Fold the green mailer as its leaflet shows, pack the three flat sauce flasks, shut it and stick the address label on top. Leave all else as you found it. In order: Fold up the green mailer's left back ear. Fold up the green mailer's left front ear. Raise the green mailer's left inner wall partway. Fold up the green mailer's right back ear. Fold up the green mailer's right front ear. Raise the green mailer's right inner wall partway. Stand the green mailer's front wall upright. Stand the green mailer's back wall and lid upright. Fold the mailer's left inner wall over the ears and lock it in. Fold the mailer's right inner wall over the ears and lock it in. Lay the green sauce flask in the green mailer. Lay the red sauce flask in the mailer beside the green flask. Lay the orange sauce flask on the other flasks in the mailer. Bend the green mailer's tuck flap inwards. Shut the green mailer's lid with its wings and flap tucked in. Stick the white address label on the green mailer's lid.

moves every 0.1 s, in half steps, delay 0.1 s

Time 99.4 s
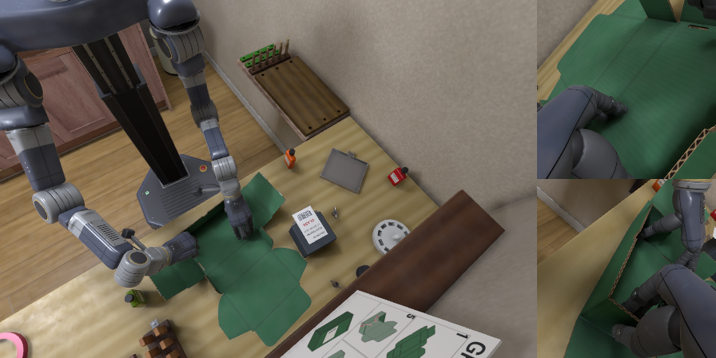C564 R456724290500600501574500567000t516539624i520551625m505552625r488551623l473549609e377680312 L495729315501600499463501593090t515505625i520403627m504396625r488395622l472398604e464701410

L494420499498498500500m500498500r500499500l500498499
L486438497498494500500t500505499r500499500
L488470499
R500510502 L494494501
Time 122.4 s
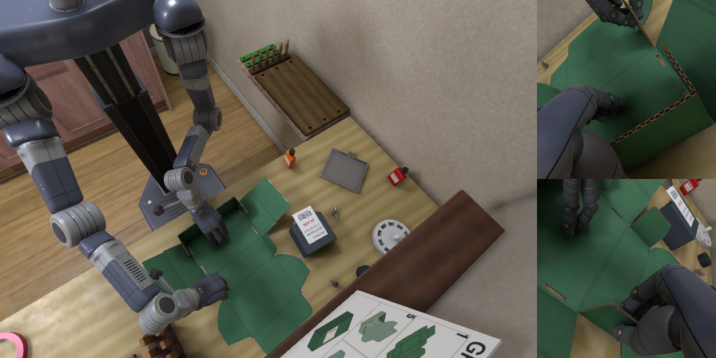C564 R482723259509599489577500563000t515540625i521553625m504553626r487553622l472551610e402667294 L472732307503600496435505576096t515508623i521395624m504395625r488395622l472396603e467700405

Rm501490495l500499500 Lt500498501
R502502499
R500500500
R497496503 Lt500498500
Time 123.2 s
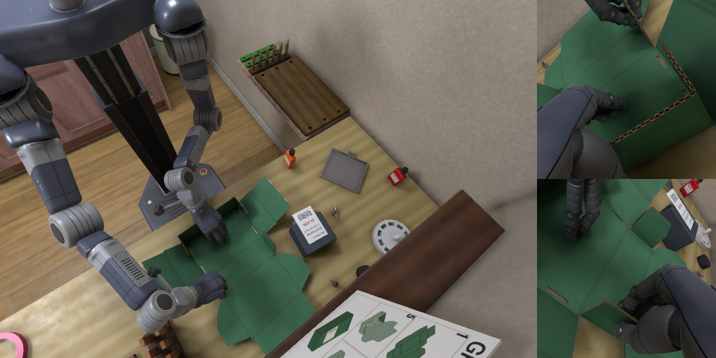C564 R480721261509599488577500563000t515540625i523553625m504553626r488552621l472550610e398670294 L472732307503600496435505576096t515509623i521395624m504396625r488395622l472396603e467700405

R483492520485502486500
R482494522478500480500 Lm501504502
R484494525475500477500
R486496525473500477500e441552549 Lm500502502
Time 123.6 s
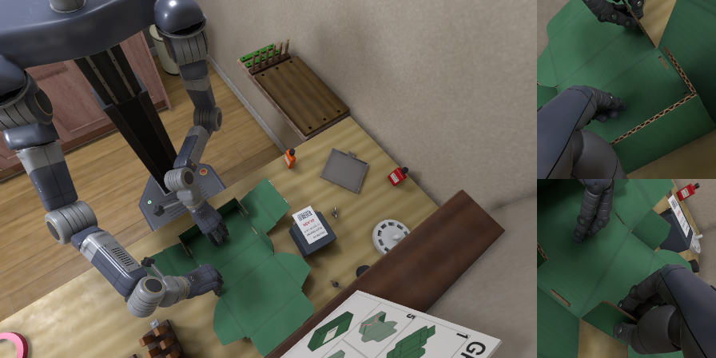C564 R478719264521594474577500563000t515540625i523552625m504552625r488552621l472550610e386682302 L472732307503600495435505576096t515509623i521395624m505398625r488395622l472396603e467700405

R486498525473500477500 Lm500502503
R484502523473500477500 Lm500501503
R484502523474500479500
R486504523476500480500t506533484i496485492 Lm500501503
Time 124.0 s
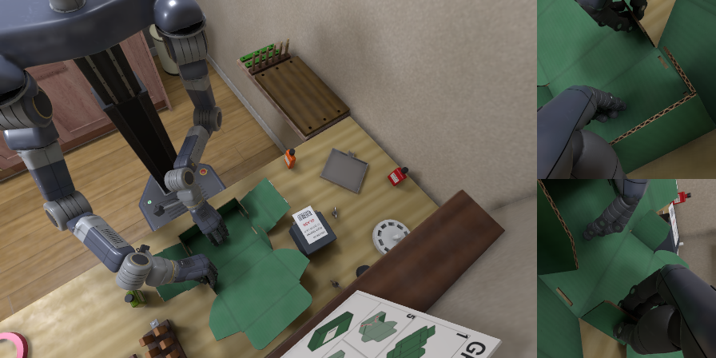C564 R475719267537581454578500563000t515540625i523552625m504552625r487552621l472550610e376692315 L472732307502600496435505576096t515508623i521395624m504397625r488395622l472396603e467700405

R486506523476500480500 Lm500500503
R486508523478500480500
R487508521481500483500i503487495 Lt501499500
R487510521483500486500 Lm500499503
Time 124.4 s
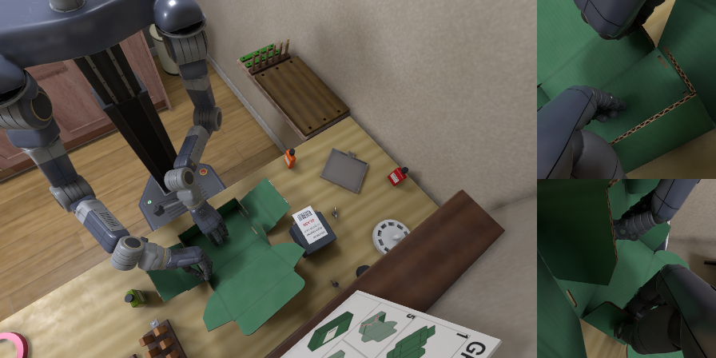C564 R472719270548565441578500563000t514540625i517552624m504552625r487552621l472550610e372698331 L472732307502600496435505576096t515507623i521395624m504397625r488395622l472396603e467700405

R486512523485500486500
R486516523486500488500i501486493 Lt501499501m499499503
R487518521490500491500
R487520519494500492500 Lm499499503
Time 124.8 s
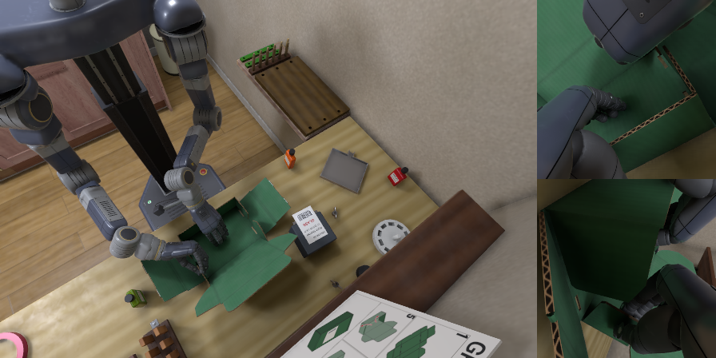C564 R470720274554551433578501563000t514540625i521552625m504552625r488552621l472550610e371700345 L471732307502600495435505576096t515507623i521395624m504396625r488395622l472396603e467700405

R489522520496500493500
R490522516497500497500 Lm499498503
R492520515502500500500
R495518511 Lm499498502
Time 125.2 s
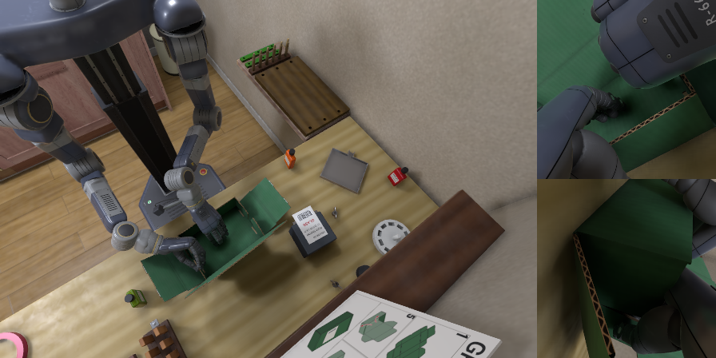C564 R468722277556543430578501563000t514540625i523552625m504552625r488551621l472550610e372701353 L471732307502600495436505576096t515506624i521395624m504396626r488395622l472396603e467700405

Lt502500500
Rt505534483r500498499 Lm499497501
hold
hold
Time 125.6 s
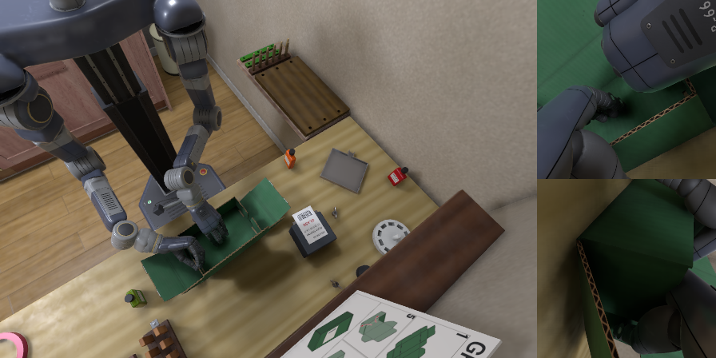C564 R467723277556545430578501563000t514540625i523552625m504552625r487552620l472550610e372701353 L471732307502600495436505576096t515506624i521395624m504396626r488395622l472396603e467700405

Lt502501500
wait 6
Lm499497501
hold
R499514506
Lm499497502
hold
hold
hold
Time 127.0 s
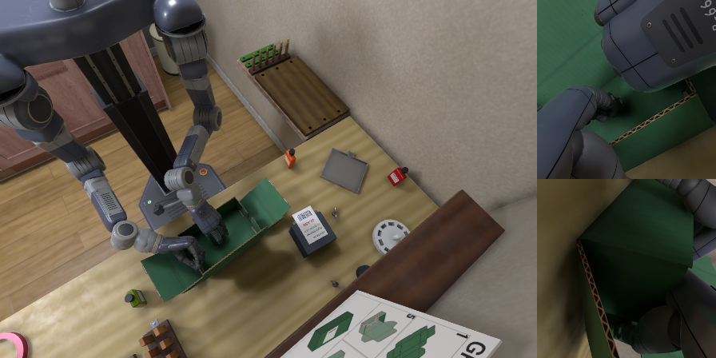C564 R467723277556545430578500563000t514540625i523552625m504552625r487552620l472550610e372701353 L471732307502600496436504576096t515506624i521395624m504395625r488395622l472396603e467700405

Rr501499500
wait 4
Lt503501500
hold
hold
Lm499496502
hold
hold
Lt502500500
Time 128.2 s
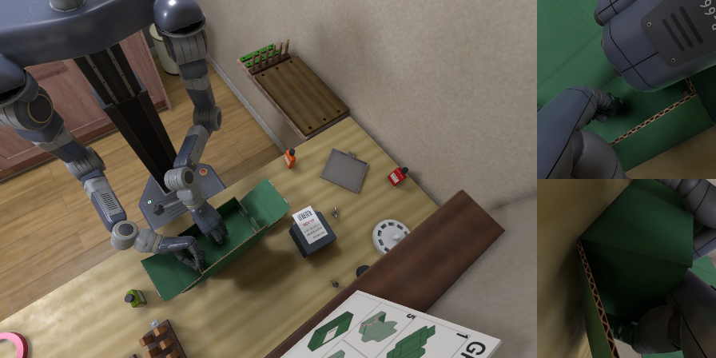C564 R467723277556546431578500563000t514540625i523552625m504552625r488552621l472550610e372701353 L471732307502600496436505576096t516506623i521395624m504395625r488395622l472396603e467700405

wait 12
Lt501500500
hold
Lt502500500m498497502
hold
hold
Lt502500500
hold
hold
hold
Lm499496502
Lt503500500
hold
hold
hold
hold
hold
hold
Rt507533483
hold
hold
hold
hold
hold
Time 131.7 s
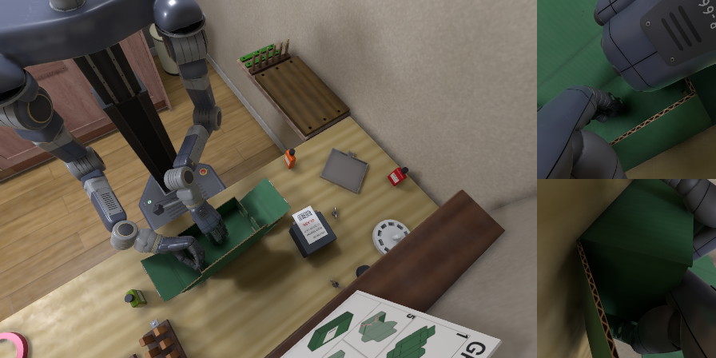C564 R467723277556546431578500563000t514540625i523552625m504552625r488553621l472550610e372701353 L471732307502600495436505577096t516507622i521395624m504395625r488395622l472396603e467700405

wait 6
L499534512518500511500t500493503i500510501m500506501r500508500l500505503
L498514516521504513500t499494502i500515501m500511500r500512500l500509505
L499478514523504514500i500513500r500512500l500509504
L495440513519504513500t499500500i500512500m500514501r500512500l501509504
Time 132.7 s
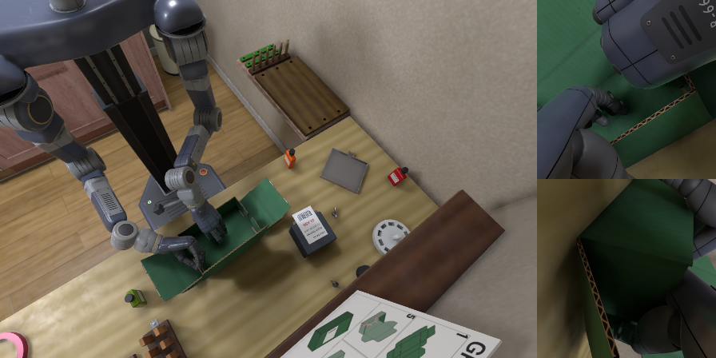C564 R467723277556546431578500563000t514540625i523552625m504552625r488553621l472550610e372701354 L471730310498600504438496578082t516501625i521408625m504401625r488406622l472405607e468700403

L496408507510506509500i500512500m500513500r500512500l501508502
L503404511503508503500i500512500m500512500r500512500l500515502
L529424524498518500500i500512500m500512500r500512500l500514501
L558450539496532499500i500512500m500512500r500512500l500511500
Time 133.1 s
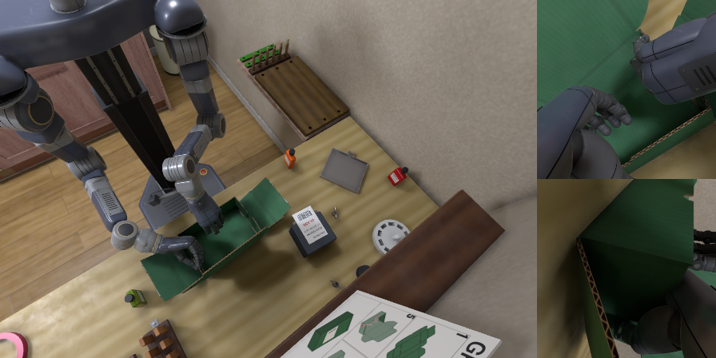C564 R467723277556546431578500563000t514540625i523552625m504552625r488553621l472550610e372701354 L473711313496600507444492583069t515503624i521422625m504416625r488421622l473420610e471699397

L576470550494542501500i500505500m500512500r500505500l500504500
L586478554492546500500m500508500r500503500l500503500
L590482555490548498500t500480501i500508498m500502499r500503500l500503500
L590482555490550498500t500497500i500503500m500503500l500502500
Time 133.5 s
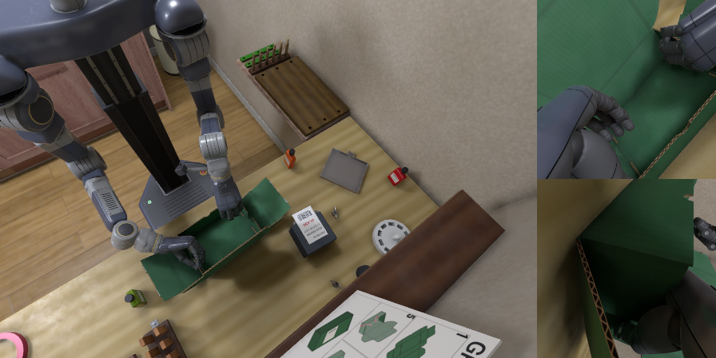C564 R467723277556546431578500563000t514540625i523552625m504552625r488553621l472550610e372701354 L491705324498600502474498597057t515499625i521430625m504427625r488428622l473426610e468700406

L589484557490550498500t500492499m500503500l500502500
L590482555490550498500t500494499
L590482555490552498500t500490499i500499500m500502500
L590484555490550498500t500486500
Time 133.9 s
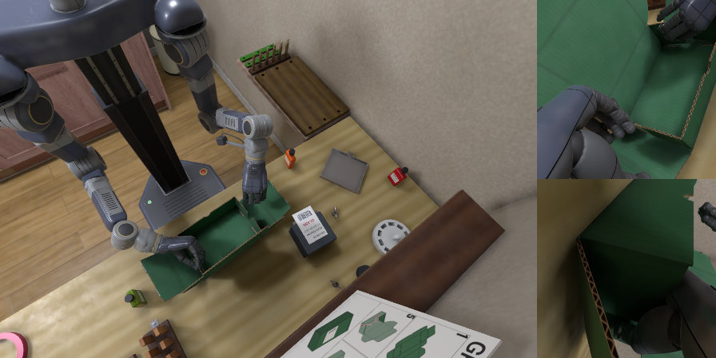C564 R467723277556546431578500563000t514540625i523552625m504552625r488553621l472550610e372701354 L512702335499600495512505599043t515488624i521431625m504430625r488430622l473428610e475699404

L585492556492544498500t500489499i500504499m500503499
L583504555494536499500t502474495i500513497m500507498
L577524556496522499500t500495500i500499500m500499500
L568544552t500491498i500502499m500501500
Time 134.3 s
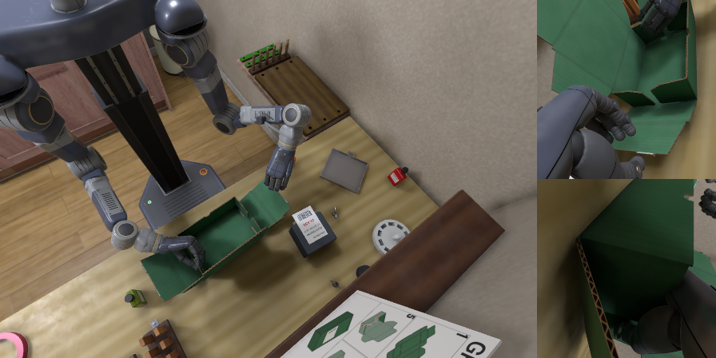C564 R467723277556546431578500563000t514540625i523552625m504552625r488553621l472550610e372701354 L530703347497599490537510592016t516468622i521439624m504435624r488430622l473428610e488695403

L545562536t499508503i500492502m500496502
L520572517m500498501
L505566505t499506502
L496548499
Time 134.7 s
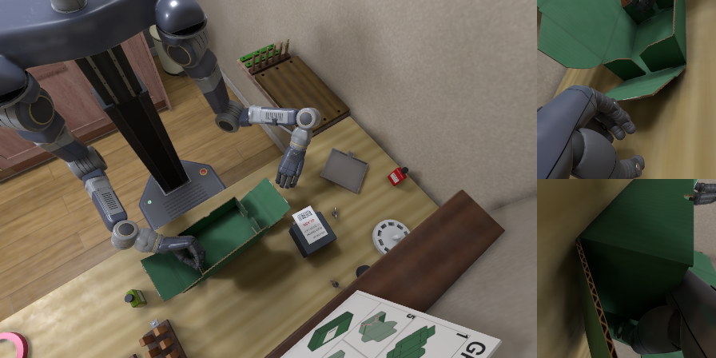C564 R467723277556546431578500563000t514540625i523552625m504552625r488553621l472550610e372701354 L537717353497599490537510592029t515475625i521431625m504431625r488430622l473428610e486696405

L496524499
hold
L498500500
hold
Rt506532484i497485493
hold
L496498499
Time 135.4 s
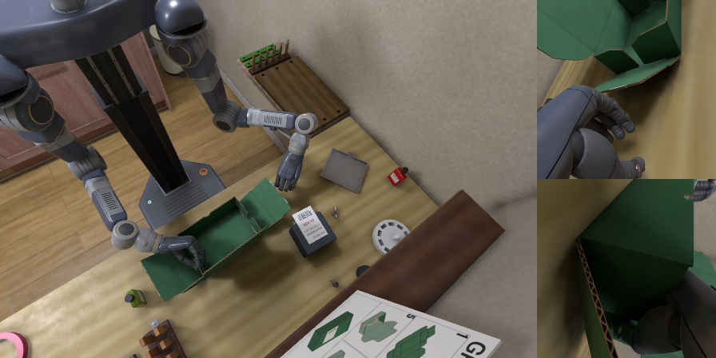C564 R467723277556546431578500563000t514540625i522552625m504552625r488553621l472550610e372701354 L537720352497599490537510592030t515475625i521431626m504431625r488430622l473428610e485697405

hold
hold
hold
L492484490497504503500
L484466480493508504500
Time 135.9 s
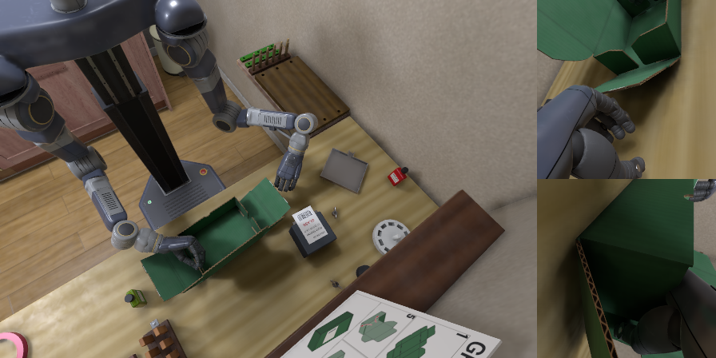C564 R467723277556546431578500563000t514540625i521552625m504552625r488553621l472550610e372701354 L536720352497599490538510592030t515475625i521431626m504431625r488430622l473428610e485696405

L477448470487516501500
L467438459484526498500
L459442449482538489500
L452452445480546481500
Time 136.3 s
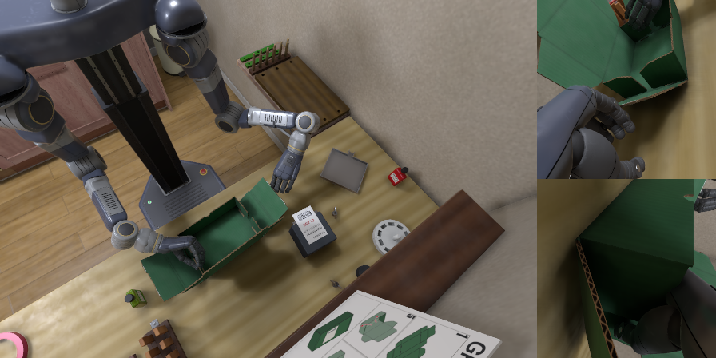C564 R467723277556546431578500563000t514540625i521552625m504552625r488553621l472550610e372701354 L531708344495598481552519583030t515475625i521431626m504431625r488430622l473428610e489695402

L447462440479546476500
L443472439481542477500
L442482443485528484500
L443492447489516495500
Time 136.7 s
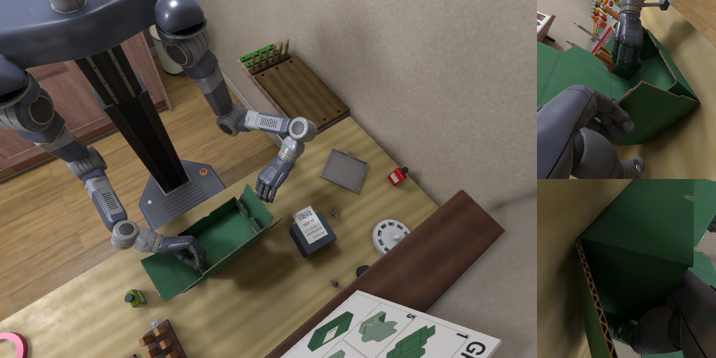C564 R467723277556546431578500563000t514540625i521552625m504552625r488553621l472550610e372701354 L520701331503595467578518559030t515475625i521431626m504431625r488430622l473428610e489694399

L449504455489508503500
L460516461489506510500
L467528467493504513500
L474538471499502512500
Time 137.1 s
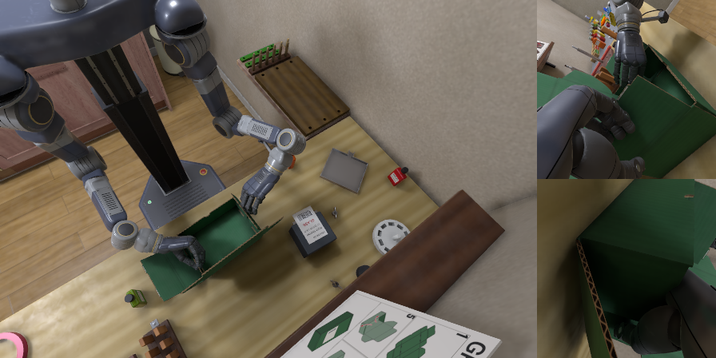C564 R467723277556546431578500563000t514540625i521552625m504552625r488553621l472550610e372701354 L509702321497592460581525552029t515475625i521431626m504432625r488430622l473428610e485695398

L481546477510498502500m499498500
L486552482522496493500i500497500
L491554485530494485500
L497552489535492482500i500498500m500501500e513494491
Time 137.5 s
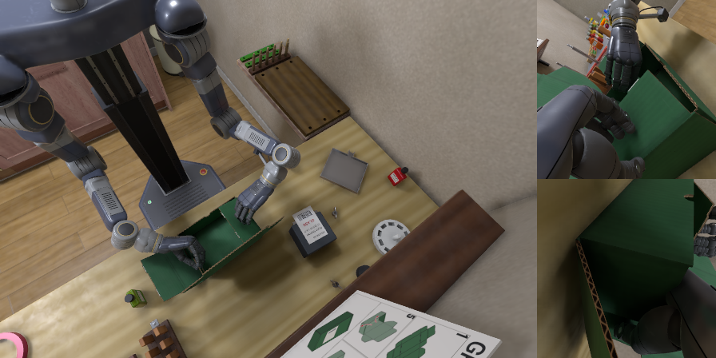C564 R467723277556546431578500563000t514540625i521552625m504552625r488553621l472550610e372701354 L506712317497595470581520556030t515475625i521431625m503430625r488430622l473428610e485695396

L498548489536492478500m501501500
L500548492537492476500i500499501
L500544492530494478500i500500501
L501538494525496483500
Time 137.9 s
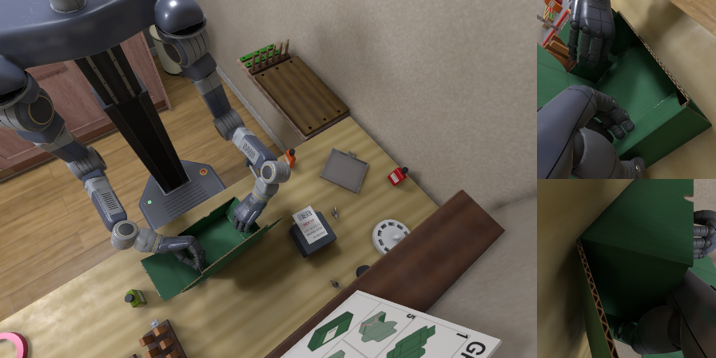C564 R467723277556546431578500563000t514540625i521552625m504552625r488553621l472550610e372701354 L506722315514599496578492562031t515475625i521429625m504430625r488430622l473428610e488693392

L501530496517498488500
L503522497513498491500i500501500
L500512498
Lm499500501
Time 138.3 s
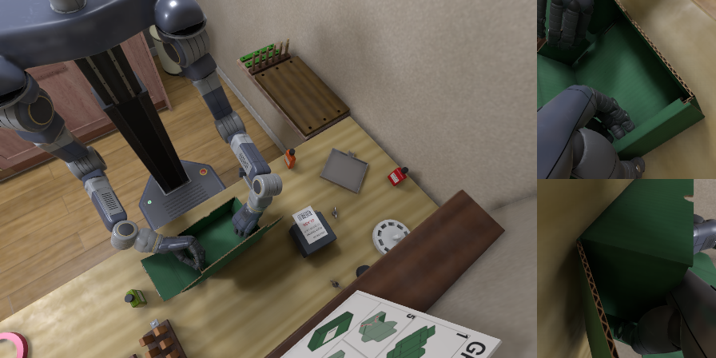C564 R467723277556546431578500563000t514540625i521552625m504552625r488553621l472550610e372701354 L506728314522597508576478561030t515475625i521430626m504431625r488430622l473428610e489692390

hold
Li501501500
Rt507536481i498483492m501491496r500497499 Lt500494499i500502499r500504500l500503500
R499512504505500503500t508543475i498479489m501489495r500496498 L501500502r500505500l500504500
R500512502512502509500t508543473m501488494 Lt500494500i500501500r500505500l500505500
